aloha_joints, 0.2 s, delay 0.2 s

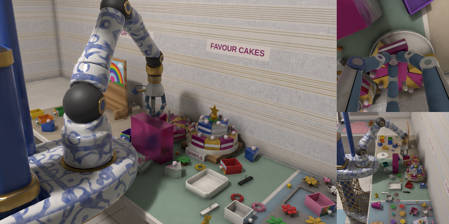R joints -33 39 -12 95 10 46 -21, 514 209 908, 1 1 -100, 79 62 1, 12, tips 0 -13 146, 13 7 146, -12 7 146. Torso joints 558. Base. Camera -321 -692 1391, 67 65 -36, 70 -71 2
[-0.577, 0.684, -0.201, 1.667, 0.180, 0.794, -0.369, 0.08, 0.000, -0.013, 0.146, 0.013, 0.007, 0.146, -0.012, 0.007, 0.146, 0.558, 0.000, 0.000, 0.000]

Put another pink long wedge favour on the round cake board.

[-0.570, 0.706, -0.195, 1.672, 0.184, 0.766, -0.375, 0.00, 0.000, -0.005, 0.142, 0.001, 0.001, 0.140, -0.002, 0.001, 0.140, 0.558, 0.000, 0.000, 0.000]
